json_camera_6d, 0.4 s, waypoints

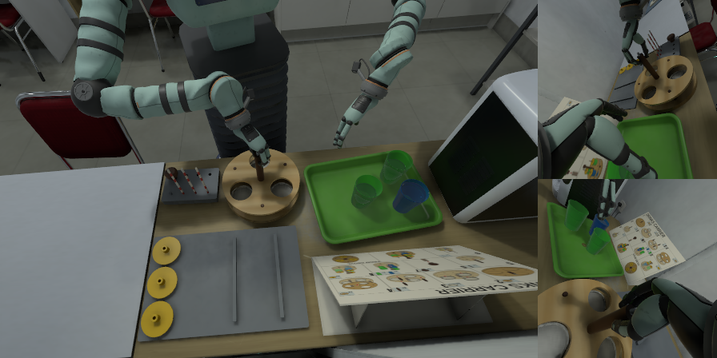R -28 -59 723, 3 53 85, 65 63 -42, 19, tips 13 23 104, 20 54 105, 5 54 105. L 217 -129 721, 4 52 85, 65 -66 37, 81, tips 13 10 103, 18 -89 104, 3 -89 105. Base. Camera 756, -4 -53 -85
{"right": {"position": [-0.028, -0.059, 0.723], "rotation": [0.756, -0.569, 0.323, 0.653, 0.631, -0.419], "gripper": 0.019, "thumb": [0.013, 0.023, 0.104], "index": [0.020, 0.054, 0.105], "middle": [0.005, 0.054, 0.105]}, "left": {"position": [0.217, -0.129, 0.721], "rotation": [-0.756, -0.540, 0.370, 0.653, -0.659, 0.374], "gripper": 0.081, "thumb": [0.013, 0.010, 0.103], "index": [0.018, -0.089, 0.104], "middle": [0.003, -0.089, 0.105]}, "base": [0.000, 0.000, 0.000]}

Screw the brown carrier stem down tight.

{"right": {"position": [-0.030, -0.059, 0.723], "rotation": [0.035, -0.851, 0.524, 0.999, 0.012, -0.046], "gripper": 0.025, "thumb": [0.013, 0.020, 0.104], "index": [0.020, 0.058, 0.105], "middle": [0.004, 0.057, 0.105]}, "left": {"position": [0.216, -0.129, 0.721], "rotation": [-0.756, -0.539, 0.371, 0.653, -0.659, 0.372], "gripper": 0.081, "thumb": [0.013, 0.010, 0.103], "index": [0.018, -0.089, 0.104], "middle": [0.003, -0.089, 0.105]}, "base": [0.000, 0.000, 0.000]}
